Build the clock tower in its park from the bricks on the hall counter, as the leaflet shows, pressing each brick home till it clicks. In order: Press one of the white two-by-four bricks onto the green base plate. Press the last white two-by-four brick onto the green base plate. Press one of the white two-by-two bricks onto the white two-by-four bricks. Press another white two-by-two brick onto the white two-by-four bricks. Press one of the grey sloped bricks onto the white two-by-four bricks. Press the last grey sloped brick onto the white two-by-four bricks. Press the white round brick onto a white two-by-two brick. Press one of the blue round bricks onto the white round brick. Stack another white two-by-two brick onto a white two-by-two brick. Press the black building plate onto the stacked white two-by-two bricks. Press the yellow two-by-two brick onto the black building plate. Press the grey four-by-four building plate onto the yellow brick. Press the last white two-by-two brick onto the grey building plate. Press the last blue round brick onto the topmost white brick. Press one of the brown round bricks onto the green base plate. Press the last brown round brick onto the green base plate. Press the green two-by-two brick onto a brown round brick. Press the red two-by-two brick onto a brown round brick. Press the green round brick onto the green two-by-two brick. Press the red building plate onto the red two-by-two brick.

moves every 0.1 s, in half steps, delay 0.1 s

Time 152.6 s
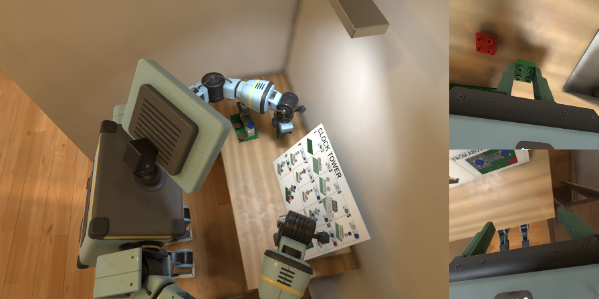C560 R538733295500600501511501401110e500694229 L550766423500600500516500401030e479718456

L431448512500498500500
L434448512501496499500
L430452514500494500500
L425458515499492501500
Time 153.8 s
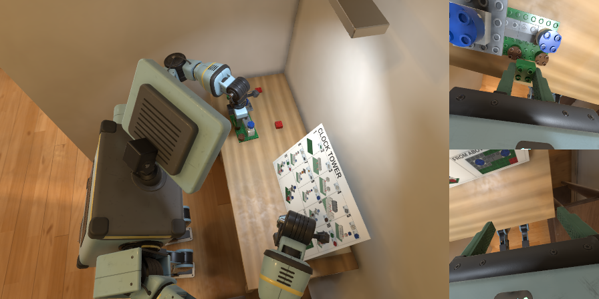C560 R538733295500600501511501401110e500694229 L505762436500600499526499403030e441716479

L511534521
L506528508e500498500
L501516501
hold
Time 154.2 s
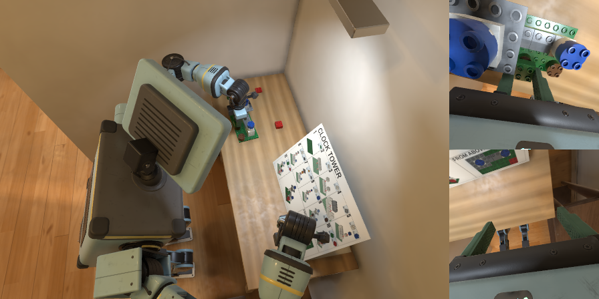C560 R538733295500600501511500401110e500694229 L507769440499600500526500403030e441717479

hold
hold
L503502500
L503506500
L501508499
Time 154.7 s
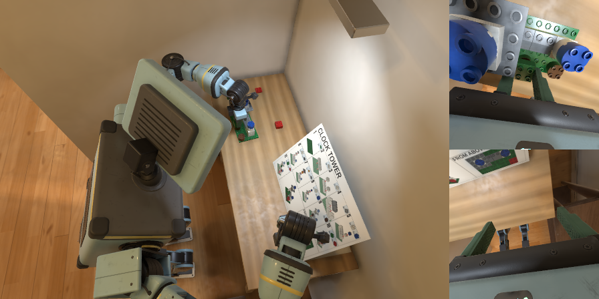C560 R538733295500600501511501401110e500694229 L507769440500600500526500403030e441717479

L500508500
L500510500
L500516500
L500522500
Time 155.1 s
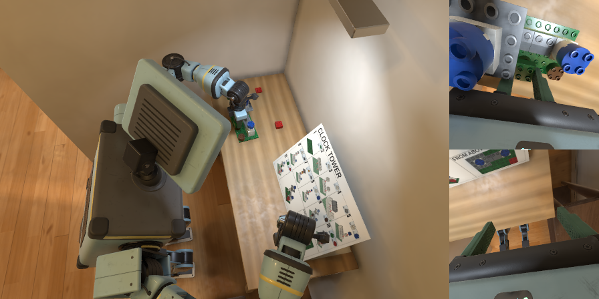C560 R538732295500600501511501401110e500694229 L507770440500600500526500403030e441717479

L500526500
hold
L499528501
hold
hold
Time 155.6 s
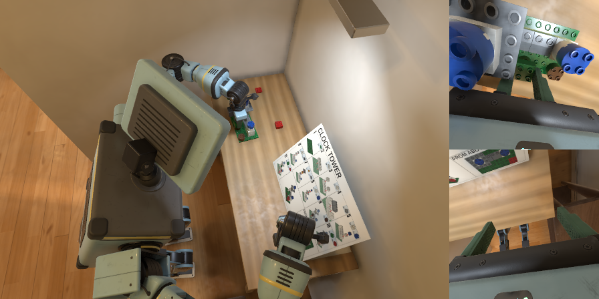C560 R537733294500600501511501401110e500694229 L507770440500600500526500403030e441717479

L500512500
L500500500
L500494500
L500490500
hold
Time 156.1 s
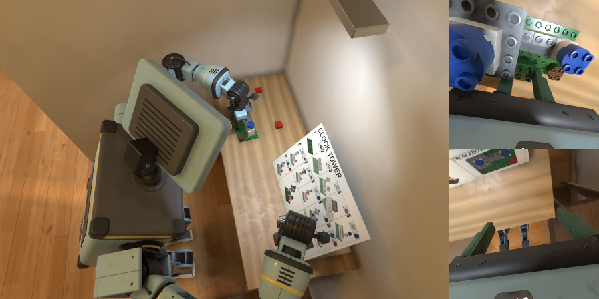C560 R538733295500600501511500401110e500694229 L507769440499600500526500403030e441717479

L499500501
hold
L500502500
hold
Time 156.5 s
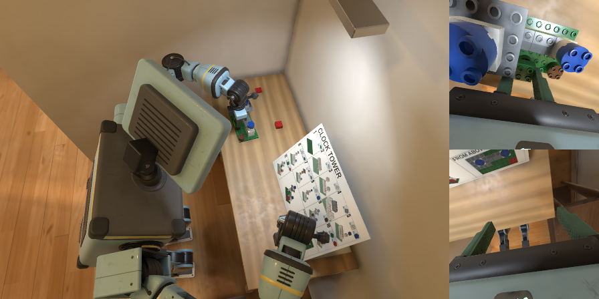C560 R538732295500600501511500401110e500694229 L507769440499600500526500403030e441717479

hold
L500502500
L500504500
L500506500
L500508500
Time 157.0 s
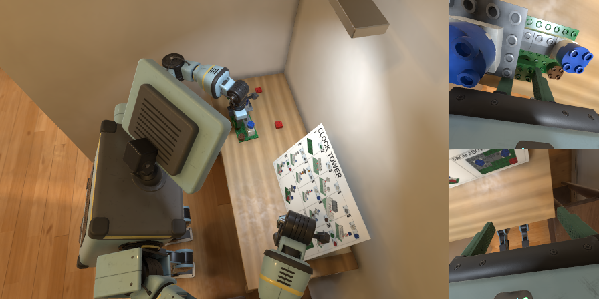C560 R538733295500600501511500401110e500694229 L507770440499600500526500403030e441717479

L500510500
L500514500
L500518500500500500500
L500520500
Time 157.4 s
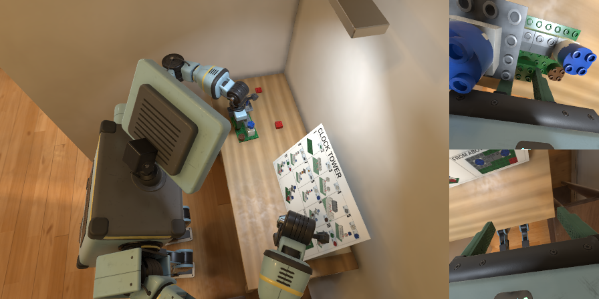C560 R538732295500600501511501401110e500694229 L507771440500600500526500403030e441718479

L500518500
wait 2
L500510500
L500502500499500501513
hold
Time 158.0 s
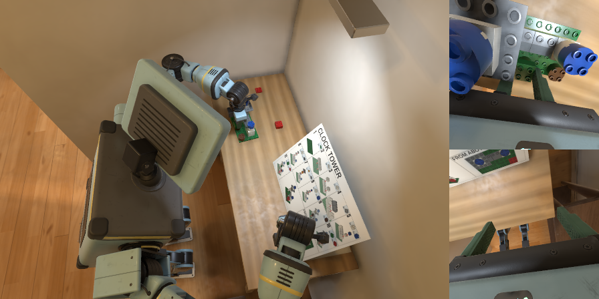C560 R538733295500600501511501401110e500694229 L507771440500600500526500403030e441718479

hold
L499500499
L499496499
L500478500
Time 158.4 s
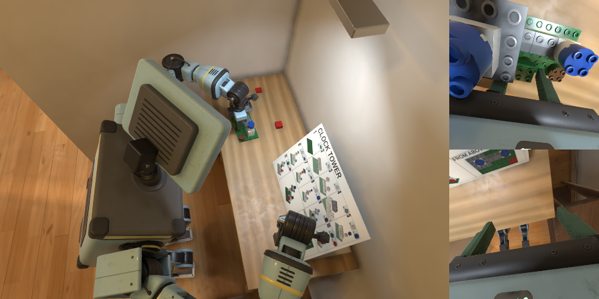C560 R538732295500600501511501401110e500694229 L507771440500600500526500403043e441718479

L500454500500500500503
L500432500500502500500
L500414500
L504406501501504501500
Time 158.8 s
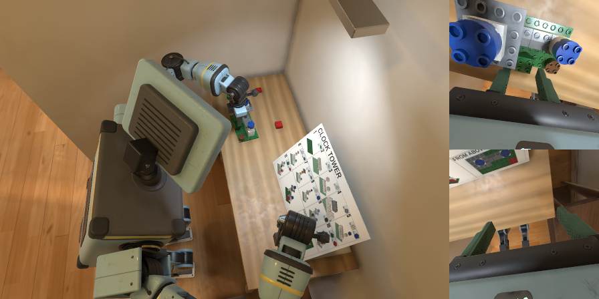C560 R538732295500600501511500401110e500694229 L507759440500600500525500403043e441715478

L513410501501504501500
L540440502500504500500e541478486
L568476501500504500500
L581518502500504500500
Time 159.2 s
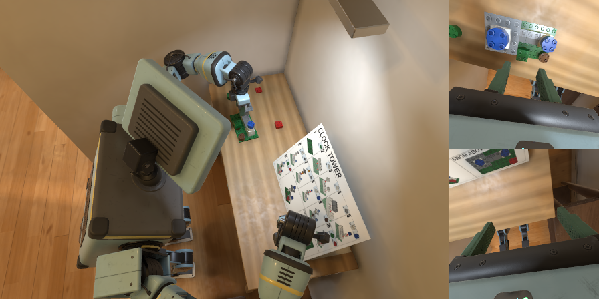C560 R538732295500600501511500401110e500694229 L511744440500600500522500403046e447711477

L582548503501504501500
L582560503501504499500
L584562502501504499500
L582562503501504499500
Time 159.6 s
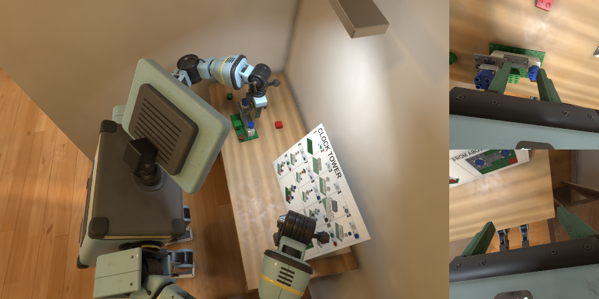C560 R538733295500600500511500401110e500693229 L531753440499600500519500402046e464715468

L582562503501506499500
L577560503
L571554503501504499500
L558544502
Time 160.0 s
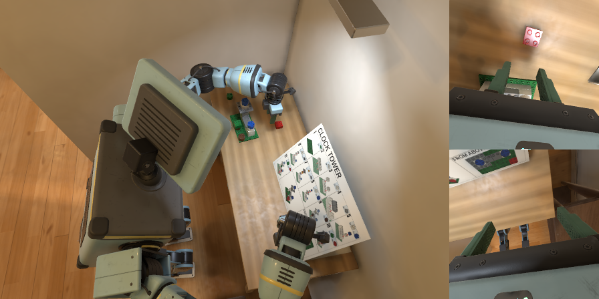C560 R538733295500600500511500401110e500693229 L548765441499600500516500401046e476719458

L542534501
L523520502501502499500
hold
hold
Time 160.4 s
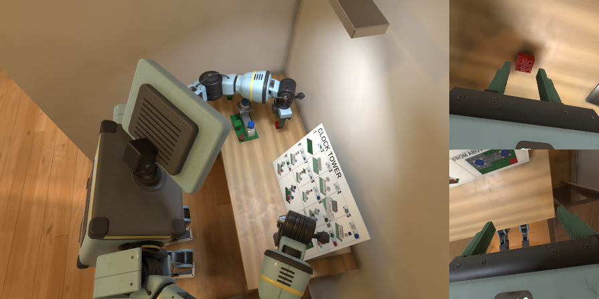C560 R538733295500600500511500401110e500693229 L556771441499600500514500401046e480720453

hold
hold
L501516499
L501530499
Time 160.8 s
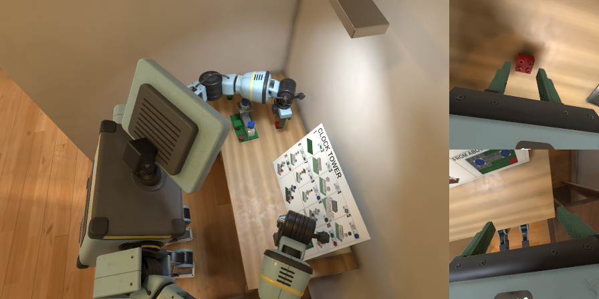C560 R538733295500600501511501401110e500693229 L556771441500600500514500401046e480721454

L500534500
L500528500
L500516500
hold
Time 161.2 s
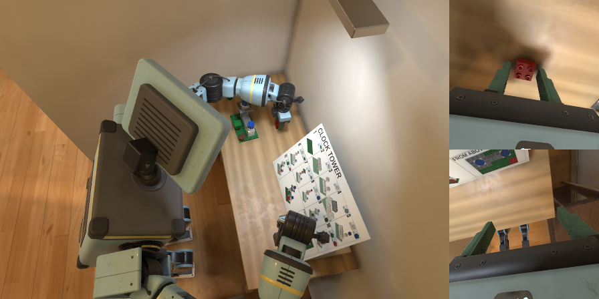C560 R538733295500600501511500401110e500694229 L556778441499600500514500401046e480723453

hold
L500500500500500500460
L500500500500500500460
L500500500500500500460
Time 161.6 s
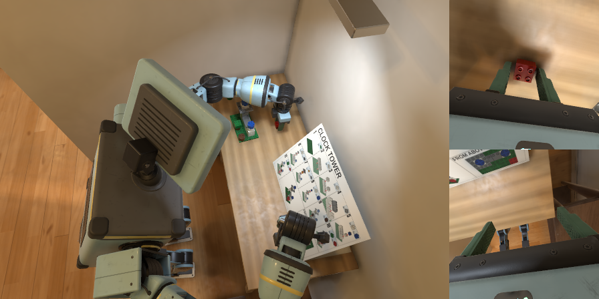C560 R538733295500600501511501401110e500694229 L556778441499600500514500401031e480723453

L500500500500500500469
hold
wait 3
L500478500
L496456496
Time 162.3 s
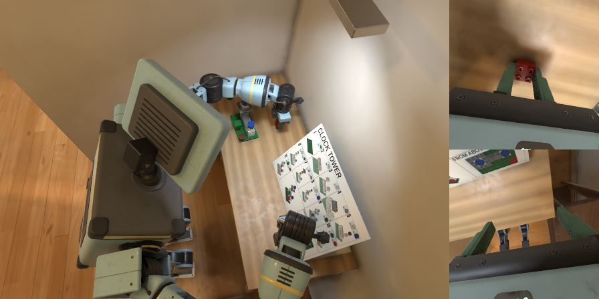C560 R538733295500600501511500401110e500694229 L556776441499600500514500401030e480722453

L481444479500496500500
L461448460
L444460442499496499500
L434474433497494500500e468490531
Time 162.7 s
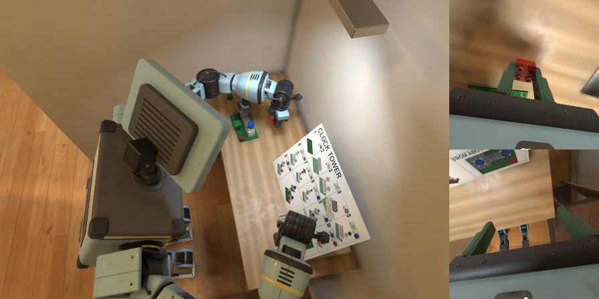C560 R538733295500600501511501401110e500694229 L550766435500600501516501401030e478719456

L430482429499494501500
L427482429
L419482440499496501500
L414478457497494503500
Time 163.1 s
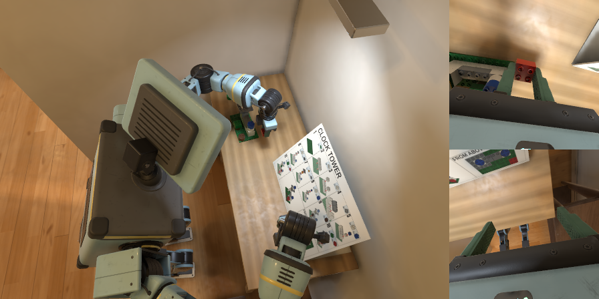C560 R538733295500600501511501401110e500694229 L532761418501600501520500402030e470718463

L415474494497494503500
L417476527
L429498540499496501500
L447526538500496503500
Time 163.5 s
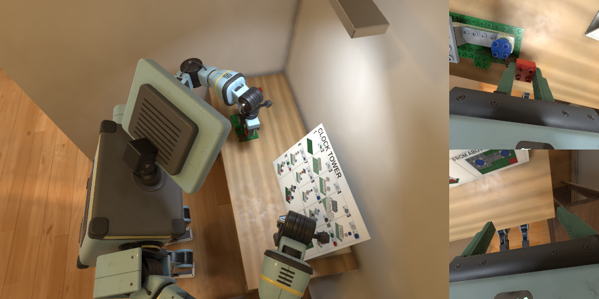C560 R538732295500600501511501401110e500694229 L515757421501600500524500403030e458717472

L471544522500496503500
L492550506
L500544500500498500500
L500530500
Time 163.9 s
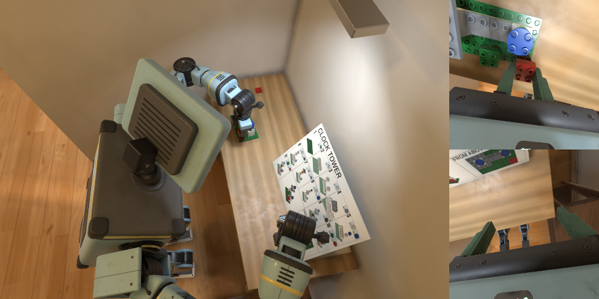C560 R538733295500600501511501401110e500694229 L511767424499600500526500403030e453720474

L500514503
hold
L500500500
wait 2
L501504499
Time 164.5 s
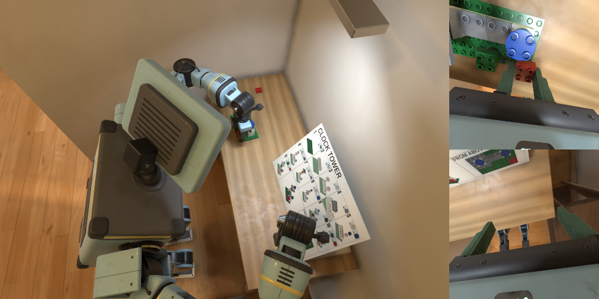C560 R538733295500600501511501401110e500693229 L511769424500600500526500403030e452720474

L501508499
L500508500
L500508500
L500512500
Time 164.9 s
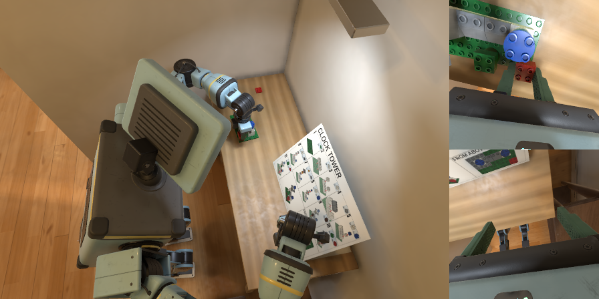C560 R538733295500600501511500401110e500693229 L511770424500600500526500403030e453721474

L500514500
L500516500
L500520500
hold
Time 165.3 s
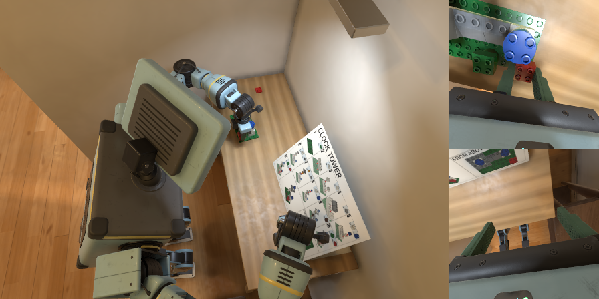C560 R538732295500600501511501401110e500693229 L511771424500600500526500403030e453721474

L500518500
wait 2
L500510500
L500502500500500500513
hold
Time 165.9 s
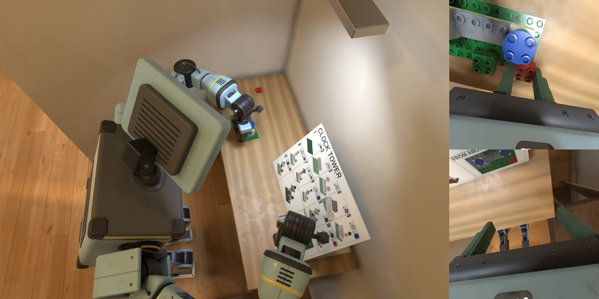C560 R538733295500600501511500401110e500694229 L511771424500600501526501404031e453721474

hold
hold
L500494500e497492503
L500476500e501482501
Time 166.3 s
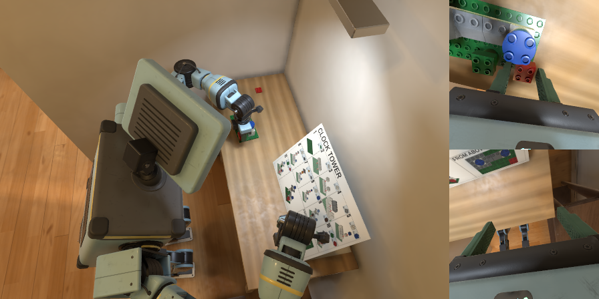C560 R538732295500600501511501401110e500693229 L511771424500600501526501403043e453721474

L497460506499500501503e497482503
L483462530
L468472558500498500500
L456488576500496500500
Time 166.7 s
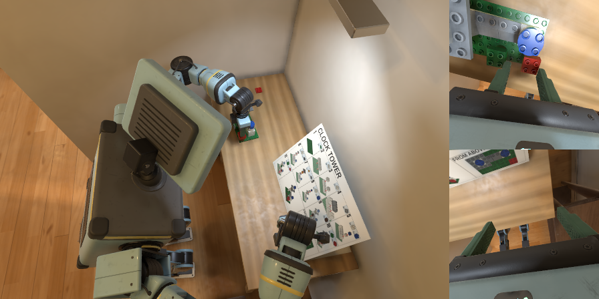C560 R538733294500600501511501401110e500693229 L509764429500600500526500404046e450718475

L452500586500496500500
L456506591500496500500
L463506592500496500500
L475506594500496500500
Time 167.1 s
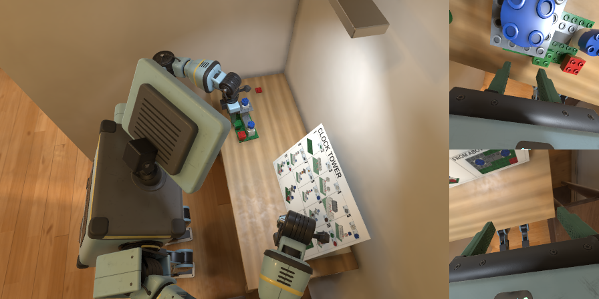C560 R538733295500600501511501401110e500693229 L498764450500600500530500405046e427714481

L486506599
L500506599501496501500
L510506600
L513510594503496500500
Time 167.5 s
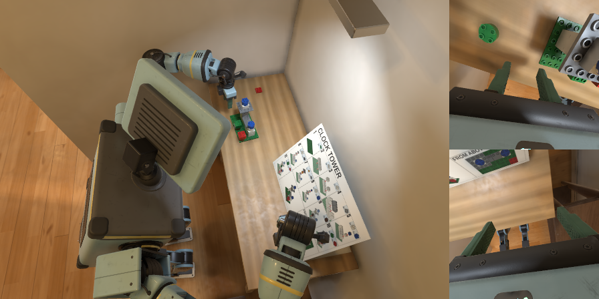C560 R538733295500600501511501401110e500693229 L497765472499600499532500405046e421713482

L513516586501496499500
L509522563
L507526539503498500500
L503518517
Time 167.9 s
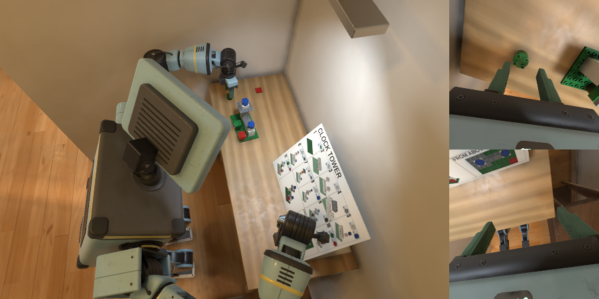C560 R538733295500600501511500401110e500693229 L499770487500600500534500406046e422714482

L502506504
hold
hold
L500516500
L500530500
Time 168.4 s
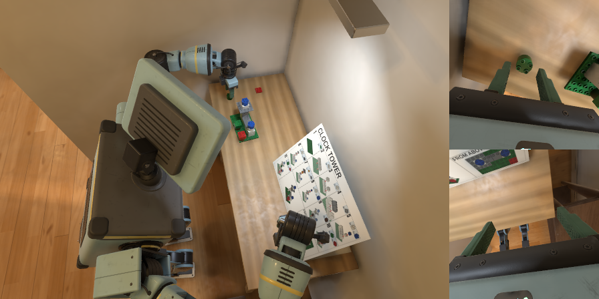C560 R538733295500600501511501401110e500693229 L499771487500600501534501406046e422714482

L500532500
L500526500
L500516500
hold
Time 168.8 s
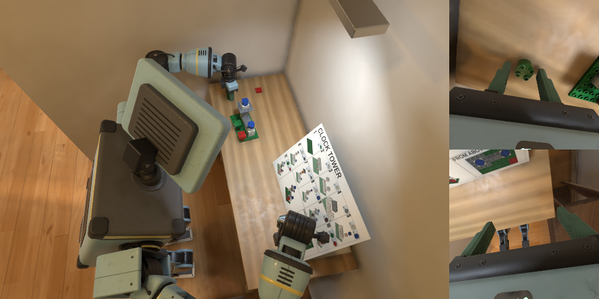C560 R538733295500600501511500401110e500693229 L499778487500600501534501406046e423715482

hold
L500500500499500499460
L500500500499500499460
L500500500500500500460
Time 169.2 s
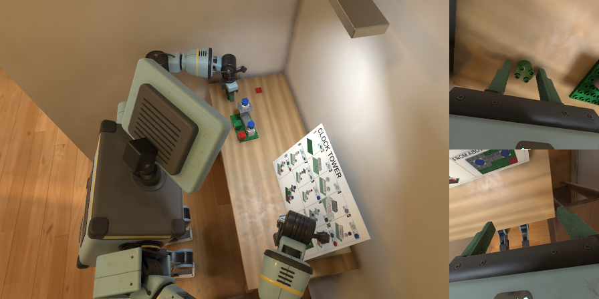C560 R538733295500600501511501401110e500693229 L499778487500600500534500406038e422715482

L500500500500500500469
hold
hold
L500478497500498500500
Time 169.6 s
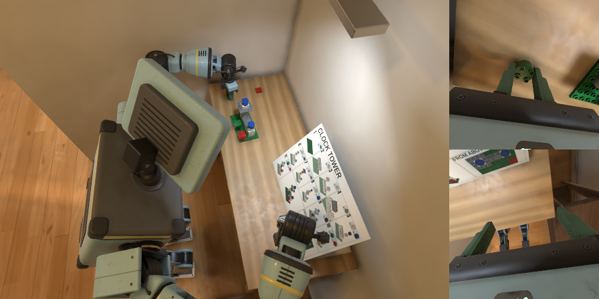C560 R538733295500600501511500401110e500693229 L499778487500600500534500406030e422715482

L497458489
L487458458500496500500
L479468426499492501500
L480476407499490501500
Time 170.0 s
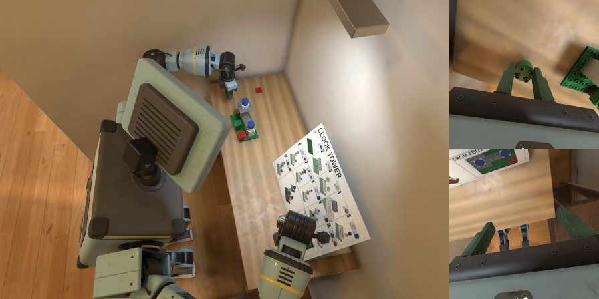C560 R538733295500600501511500401110e500693229 L497770479500600500538500408030e419713482

L486480401499490501500
L500484401499490501500
L517484403499490501500
L533484413499492501500e561506497
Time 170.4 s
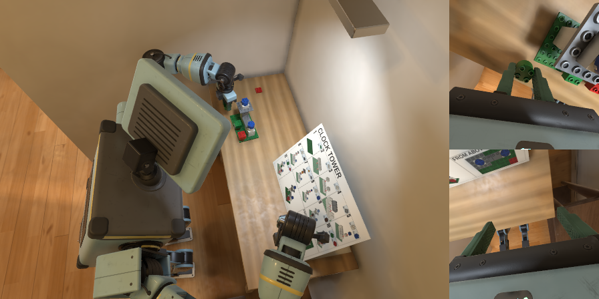C560 R538733295500600500511500401110e500693229 L497766457500600500545501411030e424714482

L541486424499492499500
L539490438499494499500
L532496451500494500500
L526500464
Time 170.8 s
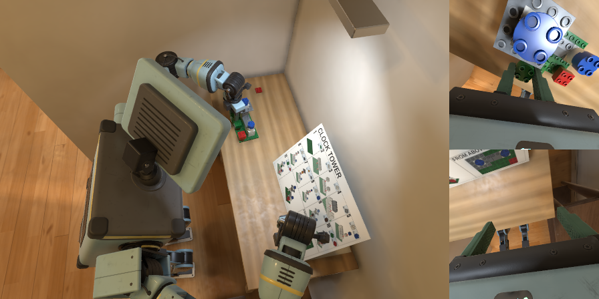C560 R538733295500600500511500401110e500693229 L505763443500600500550500413030e437716479

L518504475
L508504488
hold
hold
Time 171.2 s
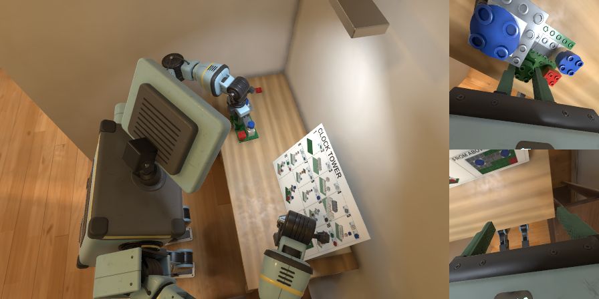C560 R538733295500600501511500401110e500693229 L507764440500600500550500414030e441717478

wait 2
L499504499
L499508499
L500510500
L500510500
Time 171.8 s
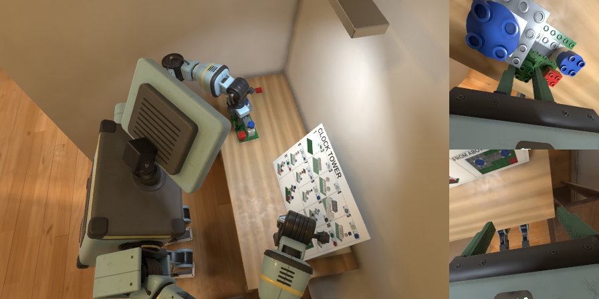C560 R538733295500600501511501401110e500693229 L507765440500600500550500413030e441717478

L500510500
L500512500
L500518500
L500522500
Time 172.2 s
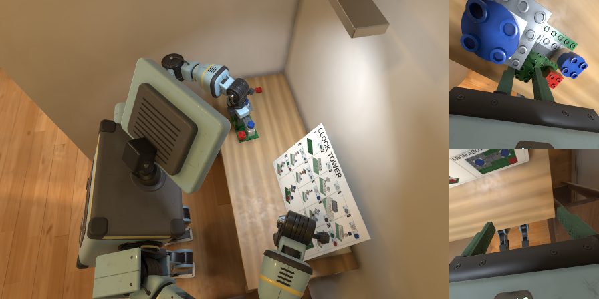C560 R538732295500600501511501401110e500693229 L507766440500600501550500414030e441717478

L500518500499500501500
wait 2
L500510500
L500502500499500501513
hold
